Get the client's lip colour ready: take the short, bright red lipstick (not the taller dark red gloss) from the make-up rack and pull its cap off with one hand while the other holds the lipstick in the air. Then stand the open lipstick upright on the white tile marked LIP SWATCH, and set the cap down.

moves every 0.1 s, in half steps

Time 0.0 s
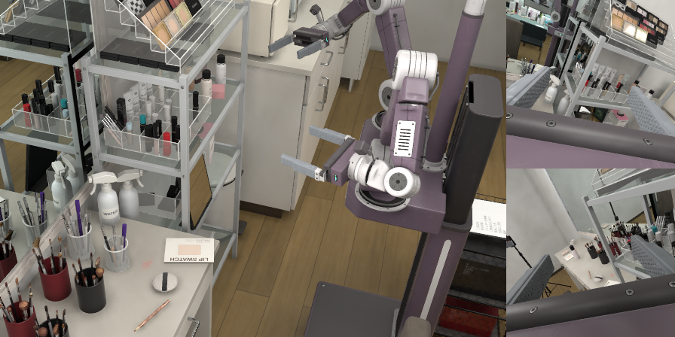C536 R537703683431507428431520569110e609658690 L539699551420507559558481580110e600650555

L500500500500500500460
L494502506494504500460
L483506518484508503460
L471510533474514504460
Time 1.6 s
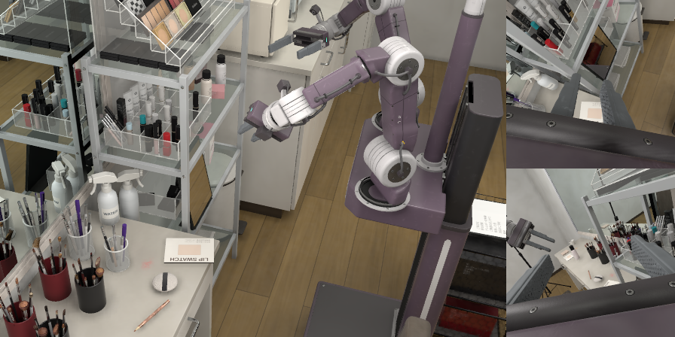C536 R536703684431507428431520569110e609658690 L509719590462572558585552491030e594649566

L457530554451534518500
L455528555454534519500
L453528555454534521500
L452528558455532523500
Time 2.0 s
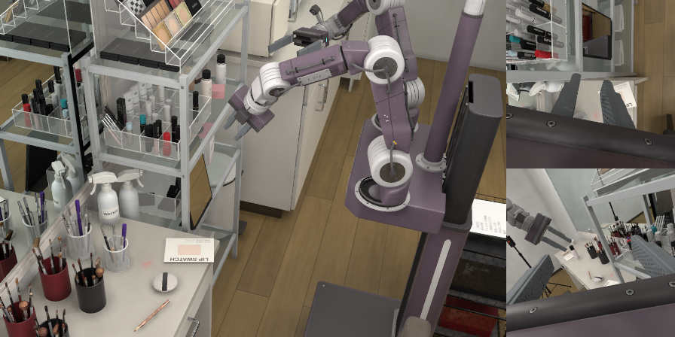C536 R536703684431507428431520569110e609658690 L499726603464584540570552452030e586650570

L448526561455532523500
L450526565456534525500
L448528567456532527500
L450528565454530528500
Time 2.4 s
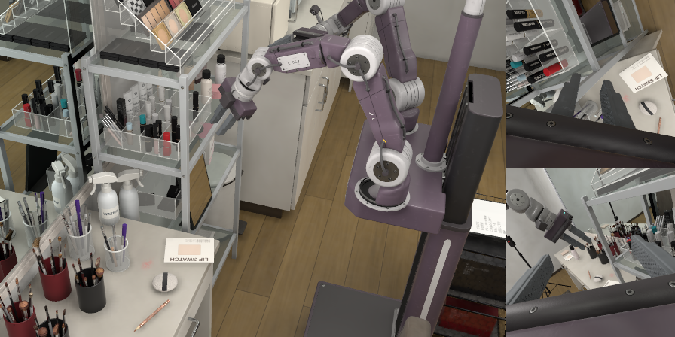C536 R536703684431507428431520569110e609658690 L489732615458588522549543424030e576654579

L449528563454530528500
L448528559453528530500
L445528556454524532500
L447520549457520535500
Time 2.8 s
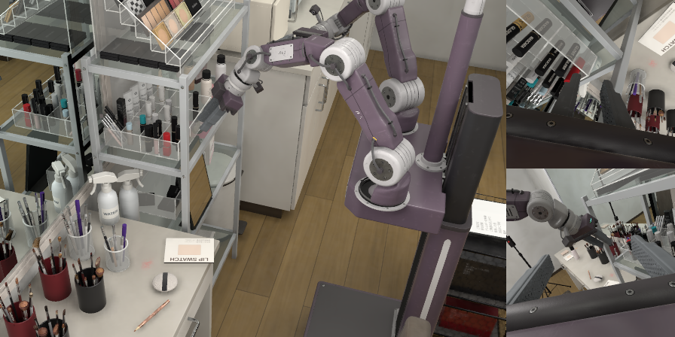C536 R536703684431507428431520569110e609658690 L476739630441581500523516404030e567663593

L450510541463516535500
L458502533472512530500
L469498521480508523500
L482496510489504516500
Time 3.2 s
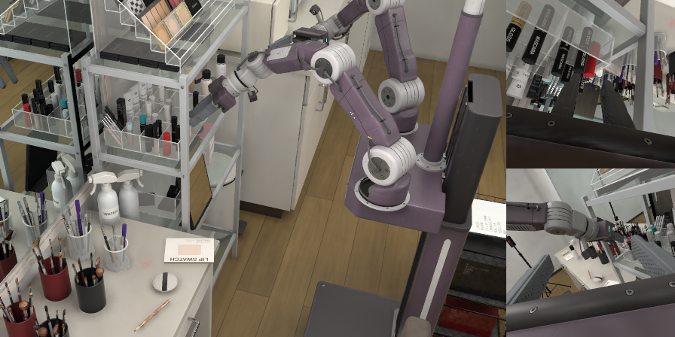C536 R536703684431507428431520569110e609658690 L468740636427567491513501401030e563671603

hold
hold
hold
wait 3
L502498493
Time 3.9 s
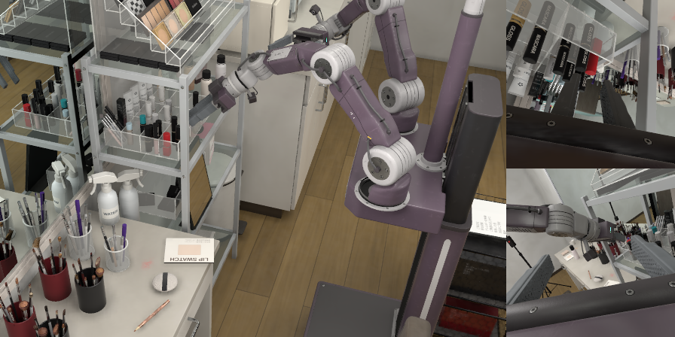C536 R536703684431507428431520569110e609658690 L467739637425566490513500401030e563671604

hold
hold
hold
L484502497501500497500
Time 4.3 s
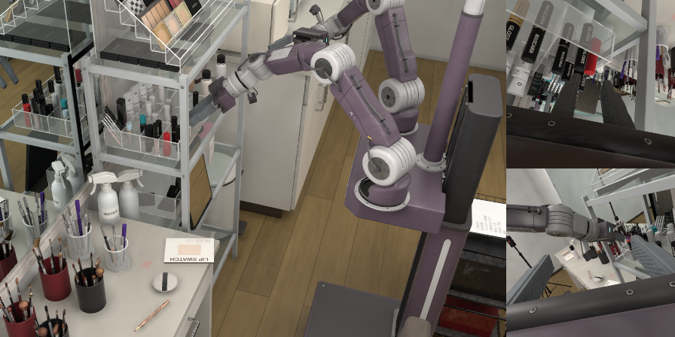C536 R536703684431507428431520569110e609658690 L467739636425566490513500401030e563671604

L467508494500500494500
L448518490501500489500
L440524490503500489500
L442528491503502489500
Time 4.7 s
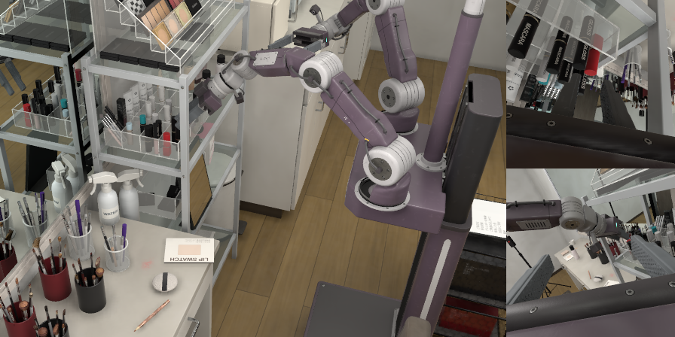C536 R536703684431507428431520569110e609658690 L457743635430571490514500401030e555680604

L453530492501502491500
L468526493501500496500
L482520495501500497500
L490518495
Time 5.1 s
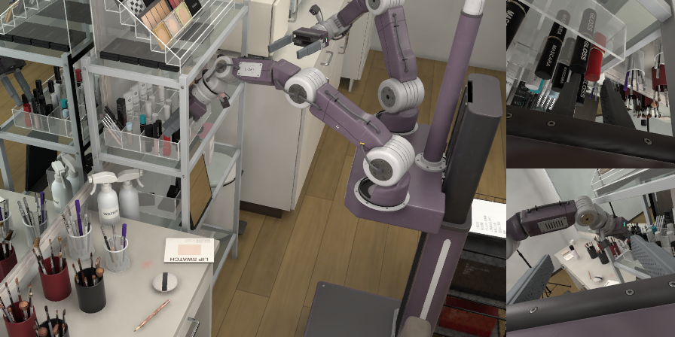C536 R536703684431507428431520569110e609658690 L449749634434575491513500401030e548691605

L492518496
L497510497
hold
hold
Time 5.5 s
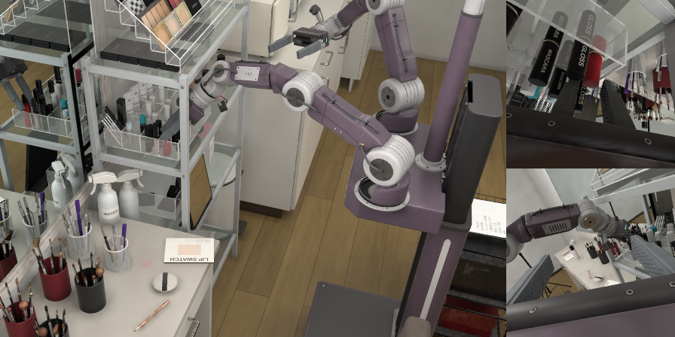C536 R536703684431507428431520569110e609658690 L448752633434575491513500401030e547693605

L502498499500500500470
hold
hold
L501498497
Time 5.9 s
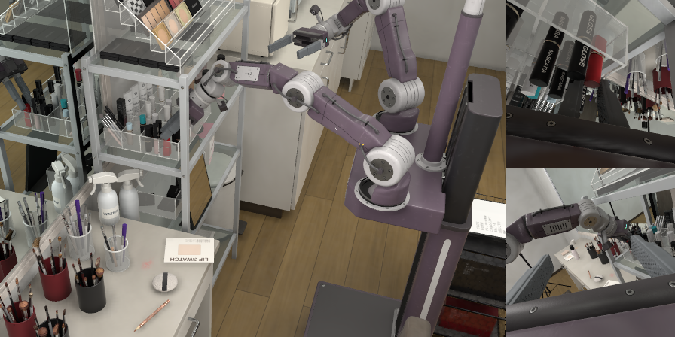C536 R536703684431507428431520569110e609658690 L448752634434575491513500401021e546693605

hold
hold
R501498497500500500460 L509484501500500506500
R501500496500500500460 L515470506499500511500
R504516492504498499460 L518462505499500515500
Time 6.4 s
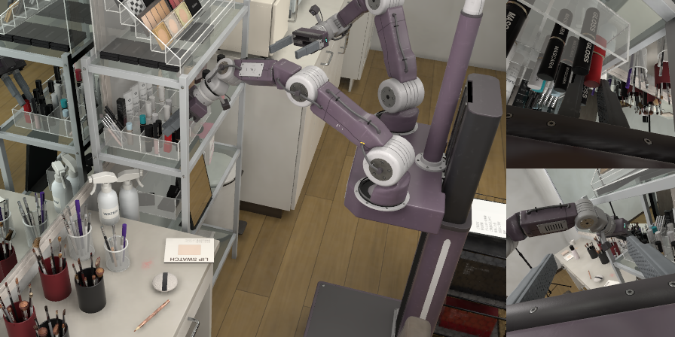C536 R536704684431507428431520569084e609658690 L450748635430571491513500401021e549689605

R504538486508494498460 L517458501498500520500
R500560475512492498476 L518460496498500520500
R494578462514490498500 L521464493499500517500
R485582448517488494500 L524466490498500513500
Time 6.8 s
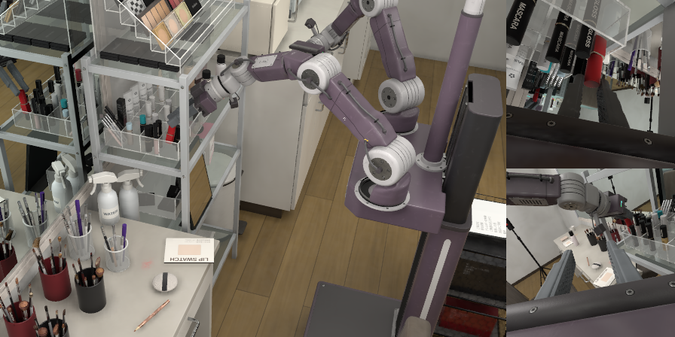C536 R535718678436515425426516566046e605661693 L454740634421560491512501401021e555679604

R479582435519486494500 L528468489499500509500
R470574428519486494500 L530472488500498506500
R464564421519486494500 L532474489
R457552419520486496500 L537476492499500498500
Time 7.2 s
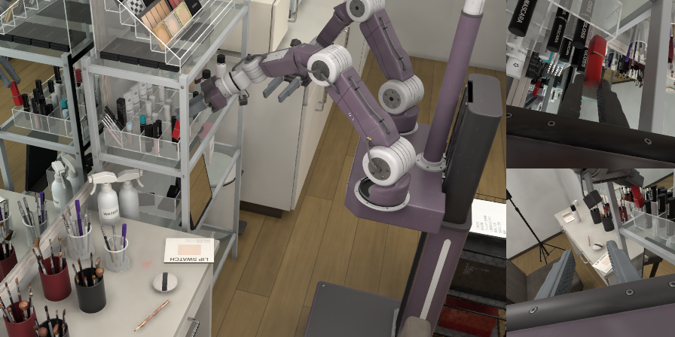C536 R528734662445528421420510559046e595664690 L460734633419557490513501401021e561672602

R454542416520486496500 L547478491500500494500
R449528414520488496500 L563478488501502489500
R446520412520488496500 L577478479502504487500
R444510413520488496500 L575478452501512485500
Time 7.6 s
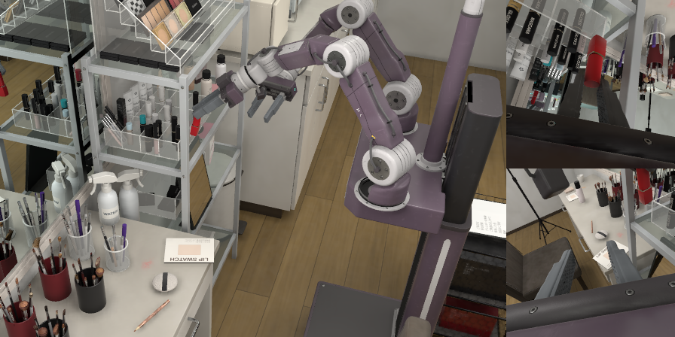C536 R518740646454539420415506552046e587665681 L472730631422562492510501401021e570663597

R440504414517488494500 L562480425501520483500
R438498413517488494500 L543482406499524484500
R437492416518488496500 L528486398499526485500
R438486421518488496500 L516488406498524488500
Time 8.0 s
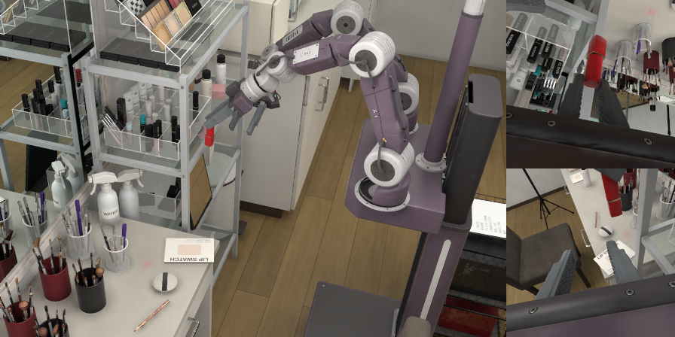C536 R504741625466553422409503542046e580668670 L483726610430571507491501400021e582653581

R440482427516490497500 L508488422497522490500
R445482434516490497500 L504488440498518494500
R449482441514490498500 L503490457499514496500
R459488459510494499500 L503494476
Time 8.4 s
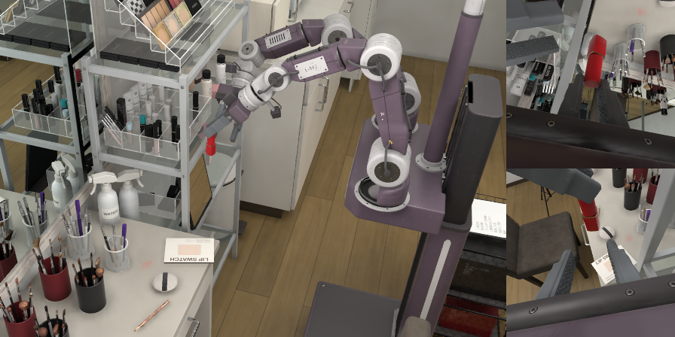C536 R492738611474563426406501534046e572675661 L484725598434574515479501402021e586651574

R474498477506496500500 L501496491
R489500493
R498498501
hold
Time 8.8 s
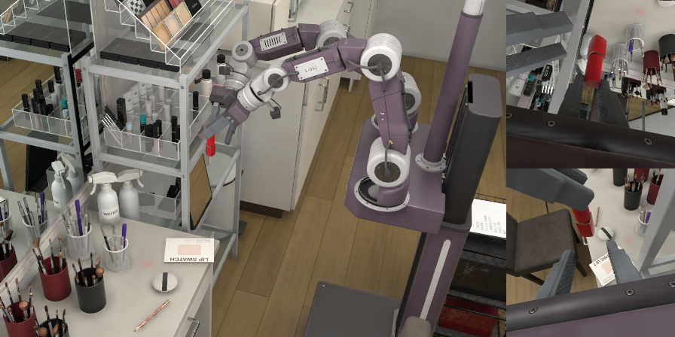C536 R490739609475564427405500533046e569679659 L483724598435574514479500402021e586651573

hold
R500498500
hold
R503498501502500499500
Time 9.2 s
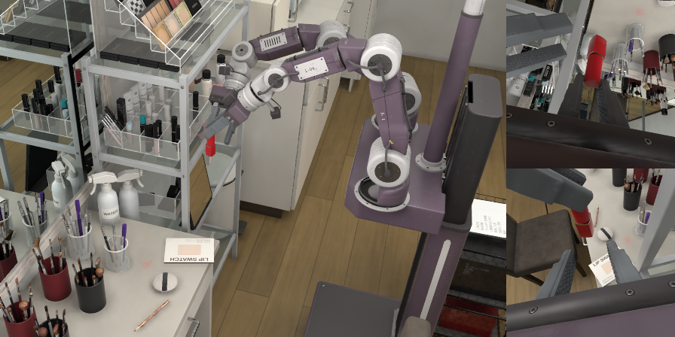C536 R490739609475564427406500533046e569679659 L483724598435574514479500402021e586651573

L504498505
hold
hold
hold
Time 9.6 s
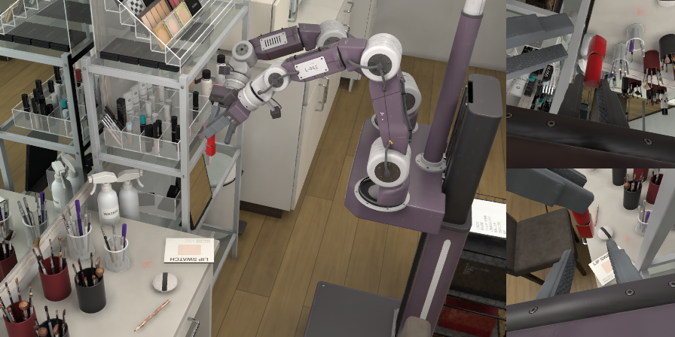C536 R490738609475565428406500533046e569679659 L484724598435574514479500402021e586651573

R497498484501500504500
R492500469502500506500
R489500459
R486498458501500504500
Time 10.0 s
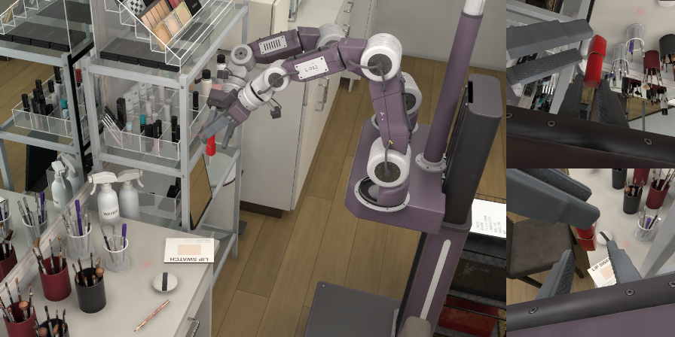C536 R487739602474565429406498533046e568680656 L484724598435574514479500402021e586651573

R488498464
R493498473
R498498488
R501498497
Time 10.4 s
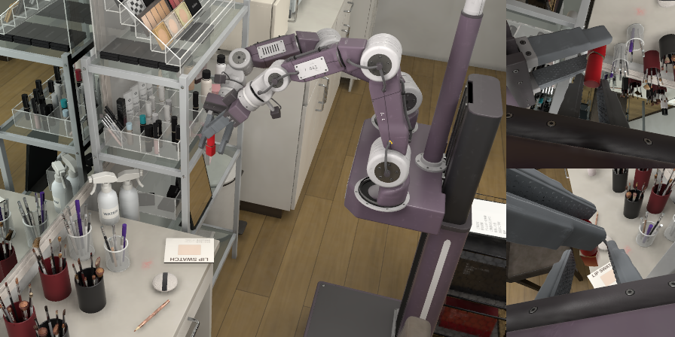C536 R486739597473565429406497533046e567683653 L484724598435574514479500402021e586651573

hold
R503498501501500502460
R503498501500500500460
R502498499500500500460
R503498501500500500490
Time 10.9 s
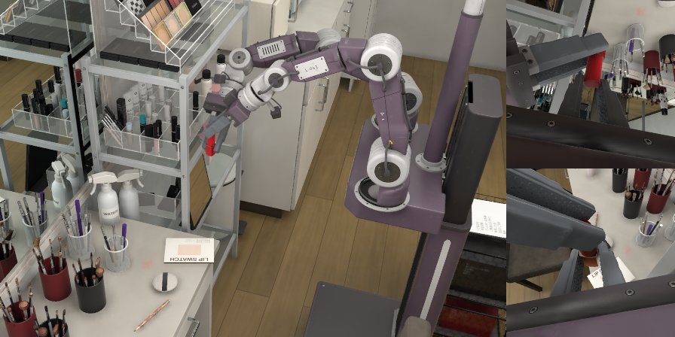C536 R486739597473565429406497533023e567683653 L484724598434574514479500402021e586651573

R503498501501500502490 L503496501500502500500
R503498501501500502490
hold
hold
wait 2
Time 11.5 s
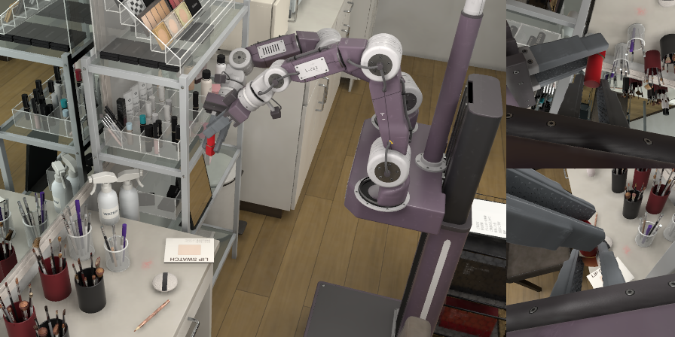C536 R486739597473565429406496533023e567682653 L484724598435574515478500402021e586650573

L503492501
L503484501
L503474501
L504464501
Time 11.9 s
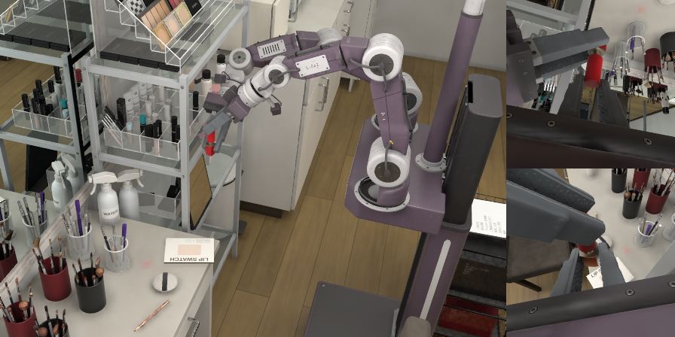C536 R486739597472565429406496533023e567682653 L484721598435574515478500402021e587650573

L506464498
L504460499
L504460499
L502466499
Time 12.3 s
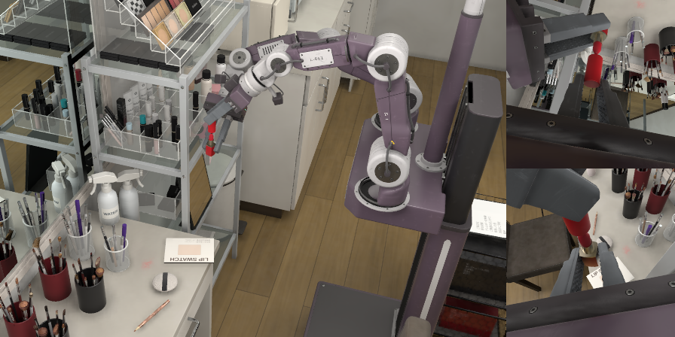C536 R486739597472565429406496533023e567682653 L484713598435574515478500402021e589650572

L503480501
hold
hold
hold
R502514499500504500500 L501516491
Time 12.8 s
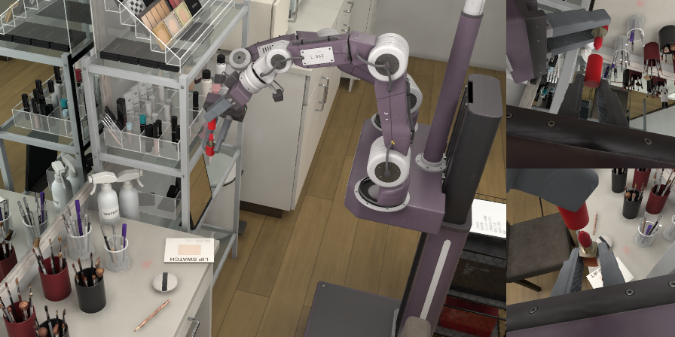C536 R486739597472565429406496533023e567682653 L484711598435574515478500402021e590650572

R499532496499508498500 L498534482500502500500
R495552491499514498500 L495554472500506500500
R490568489498518501500 L493572466498506501500
R486578483498520501500 L491584461498506501500
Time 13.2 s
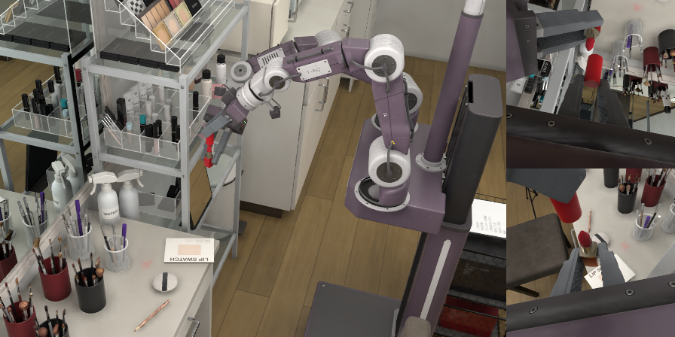C536 R484748596468565431408497540023e566684651 L483721594435574517475500403021e586650572

R484584482500522500500 L493588458499508498500
R480586485499522498500 L493586458499508498500
R480582485497522499500 L493584458498508501500
R479580486498522501500 L493584458498508501500
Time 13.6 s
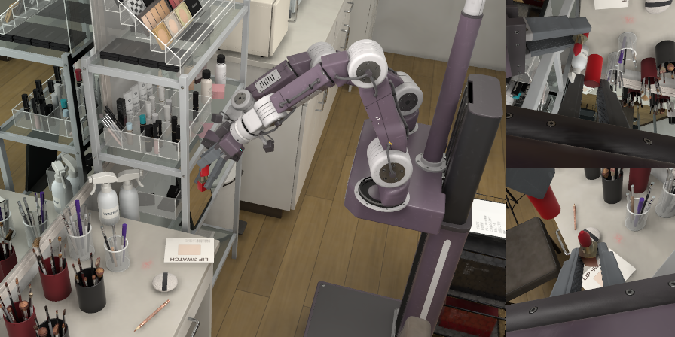C536 R480768592457564436417499555023e563692646 L480742583437575521469500405021e575654569

R479582486498522501500 L493584458498508501500
R480578490498522501500 L493586458498506501500
R483568493500520500500 L492588456496506501500
R489552497500514500500 L490588457496508501500
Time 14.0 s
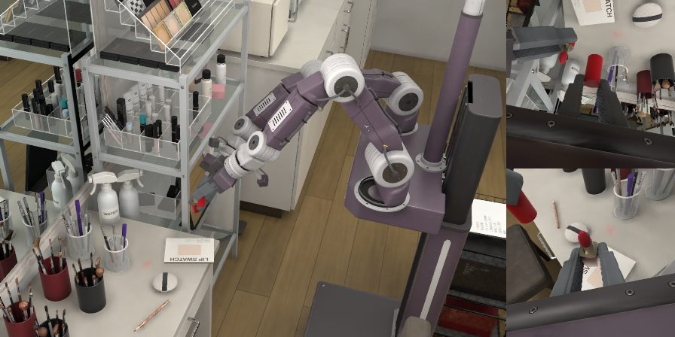C536 R475786589448564444426500568023e560703641 L479762574439576523464500407021e561662564

R494536500498510501500 L490588457498508501500
R498520501498506501500 L491582461498508501500
L493572465498508501500
L497556472
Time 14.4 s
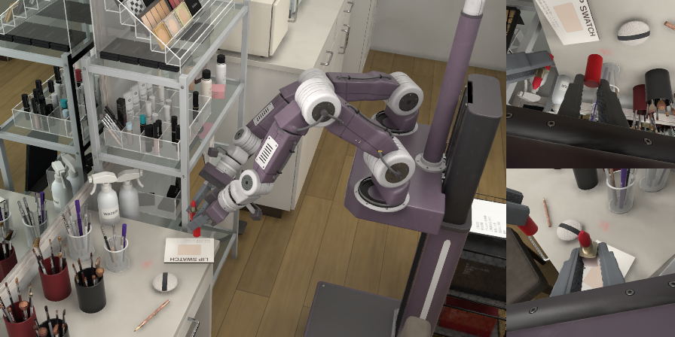C536 R474792589445564446430500571023e559708640 L476781565441576526459499409021e549674555

L498540482498502501500
L499520492498502501500
L501504497
hold
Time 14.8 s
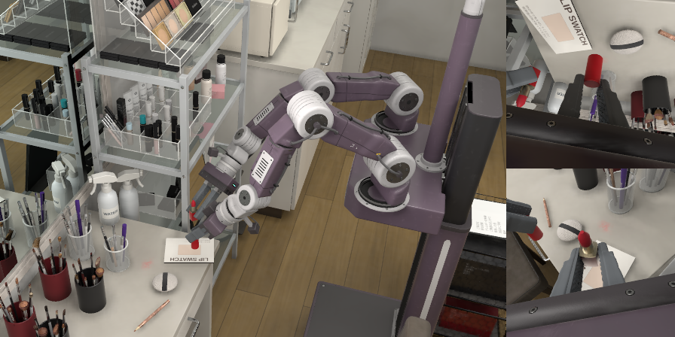C536 R474791589445564446430500571023e559708640 L476787562441576527457498410021e546679553

hold
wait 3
R505496503
hold
hold
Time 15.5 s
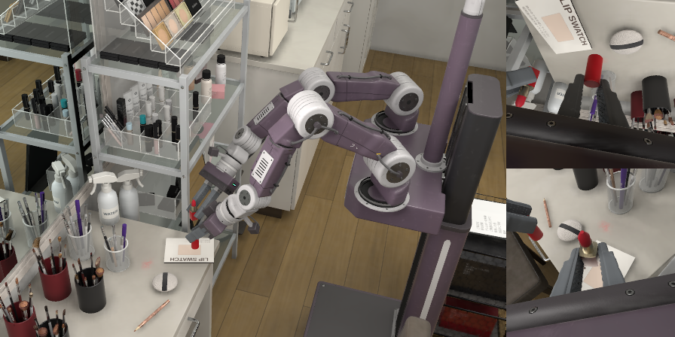C536 R474791589445564446430500571023e559707640 L476787562441576527457498410021e546679553

hold
R503500501 L503500501
R503510501e500512500 L503510501e498514501
R503524501e500528500 L503526501e500530500
R503540501e500542500 L503540501e498544501
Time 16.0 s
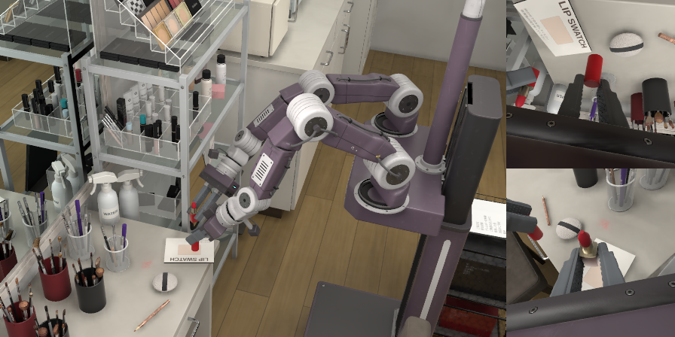C536 R474794589446564446429500571023e559711640 L476790562441576526457498410021e546682553

R503548501e499550498 L503548501e496550499
R503548501e499550498 L501548502e496550499
R503544501e500546500 L503544501e497546499
R503538501e500542500 L503538501e498542501
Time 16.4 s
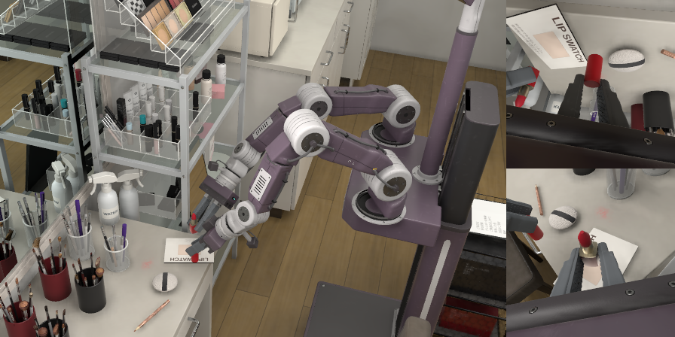C536 R474804589446564446430500571023e559721640 L476800562441576527457498410021e545692552

R503534501e500538500 L503536501e500540500
R503526501e502532499 L503528501e504534501
R503512501 L503512501e507520502
hold
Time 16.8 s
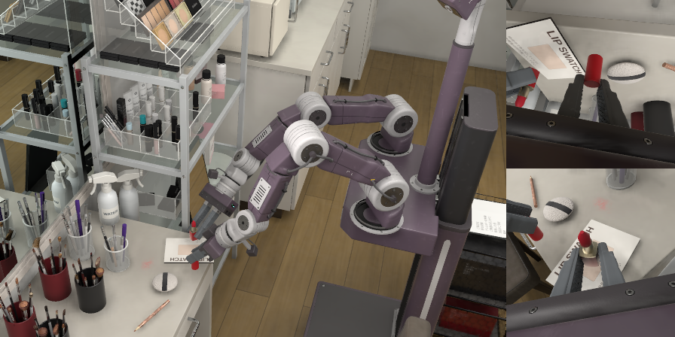C536 R474811589445564446430500571023e559727640 L476807562441576526457498410021e546699553

hold
hold
hold
R496516493
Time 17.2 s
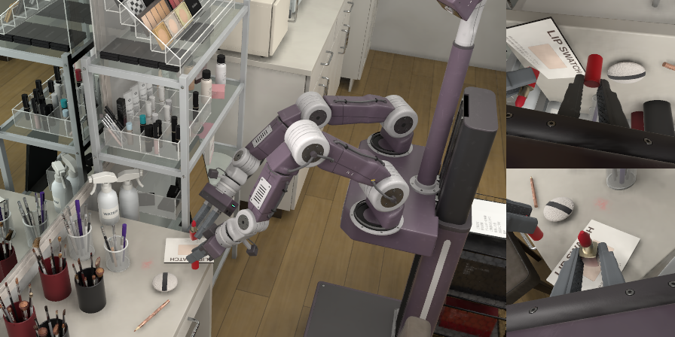C536 R474811589445564446429500571023e559727640 L476807562441576526457498410021e546699553

R491530484
R489534485499502503500
R492532490
R498526494
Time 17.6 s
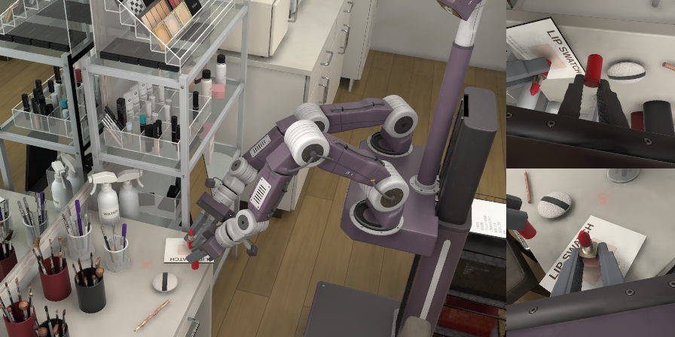C536 R472818586445563446430500571023e559737638 L476807562441576526457498410021e546699553

R502516499500500500523
R503506501
hold
hold
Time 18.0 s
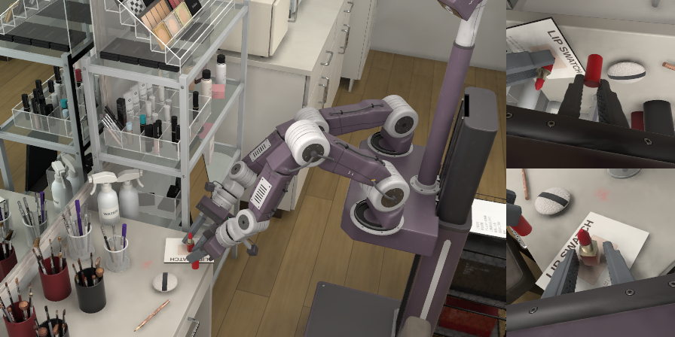C536 R472821586445564446430500571046e559740638 L476807562441576526457498410021e546699553

hold
hold
hold
R503498501
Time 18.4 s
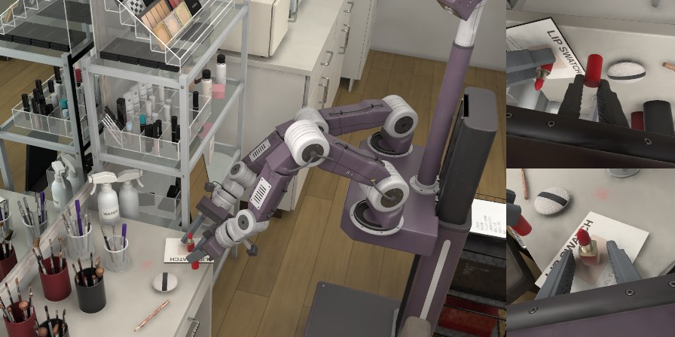C536 R472821586445564446430500571046e559740638 L476807562441576526457498410021e546699553

hold
hold
hold
R514488510 L496514506
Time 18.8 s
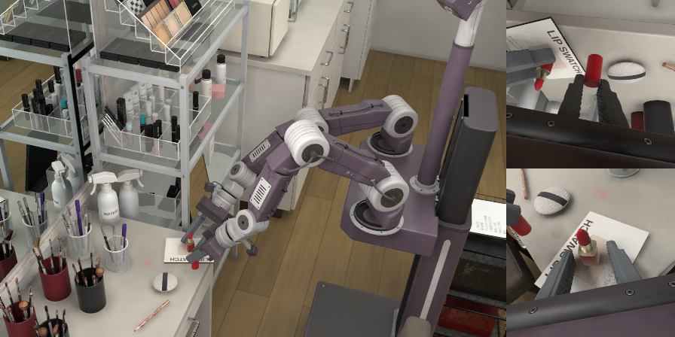C536 R472821586445564446430500571046e559740638 L476807562441576526457498410021e546699553

R524476522 L489528510
R533464529 L488534508500500500500
R539452536 L493532504
R545438540 L499522503
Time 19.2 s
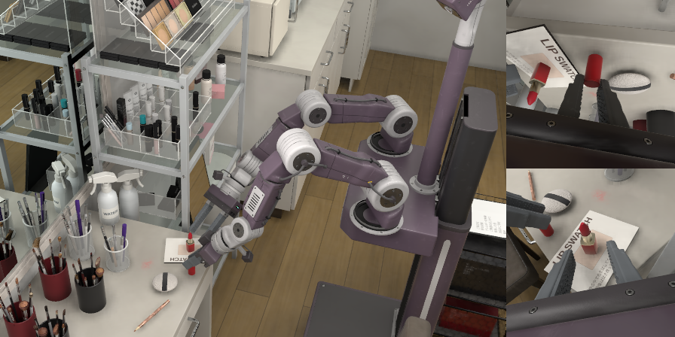C536 R478812593445563446430500572046e560726641 L473815563441576527457499410021e542705553

R547430541 L501514502500500500525
R544432538 L503506501
R536442532
R526456521
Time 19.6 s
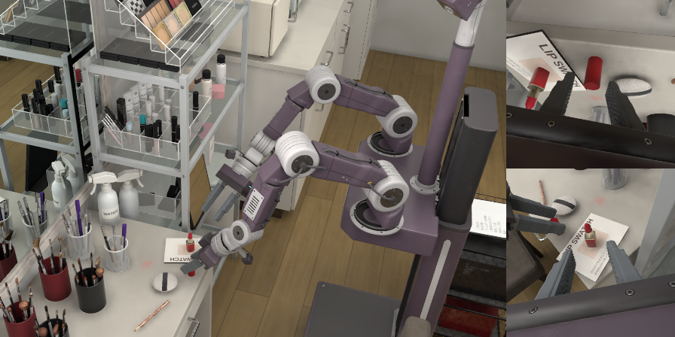C536 R486799600444563446430500572046e565709645 L473816563442576527457499410046e541707553

R520468515
R511482509
hold
hold
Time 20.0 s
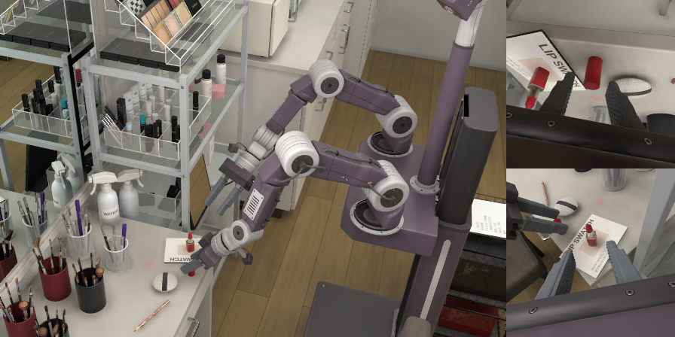C536 R488796601445564446430500571046e567704647 L473816563442576527457499410046e541707553

hold
L513488496
L528476489
L539462483
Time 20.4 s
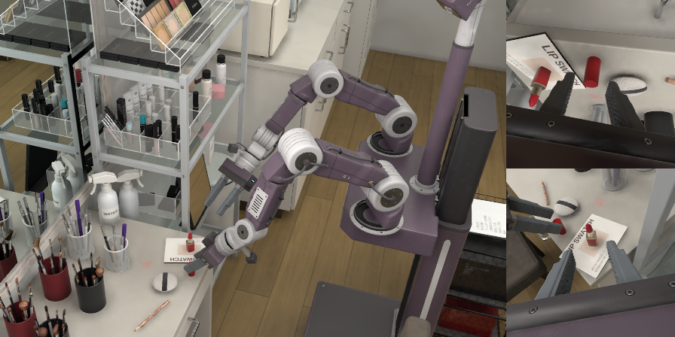C536 R488796601445564446430500571046e567704647 L477813562441576527457499410046e543704552

L546452481
L554440478
L555432476
L550432479
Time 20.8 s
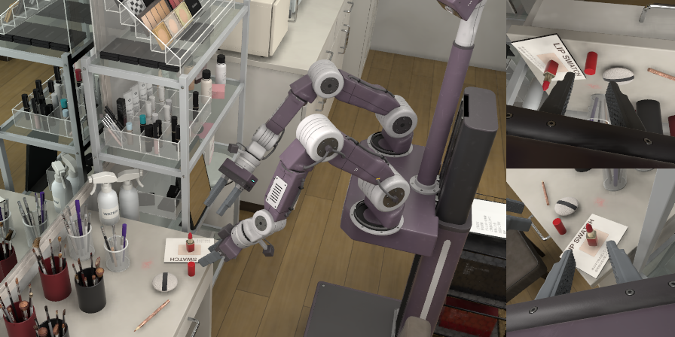C536 R488796601445564446430500571046e567704647 L488800557441576527457499410046e553692549

L543440484
L530454488
L520468491
L512484498
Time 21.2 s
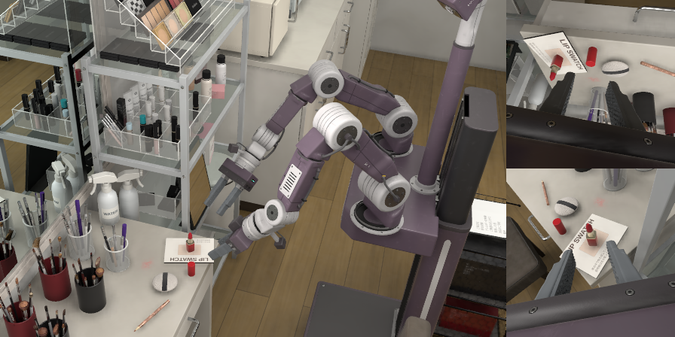C536 R488796601445564446430500571046e566704647 L494791554441576527457499410046e562684550

L504494501
hold
hold
hold
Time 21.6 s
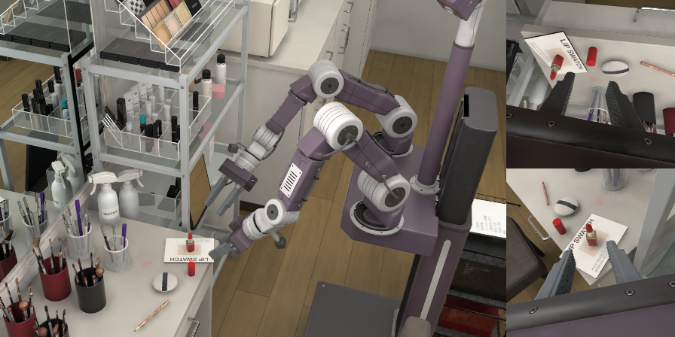C536 R488796601445564446430500571046e566704647 L494791554441576527457499410046e563684550

hold
hold
hold
hold
